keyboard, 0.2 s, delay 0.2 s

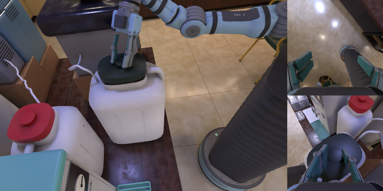R -108 374 434, -27 81 -52, -89 0 46, 42. L 600 409 -225, 0 100 0, -77 0 63, 120. Camera 1680, -6 80 60, 100 8 0

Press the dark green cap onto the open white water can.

R> f3 x9
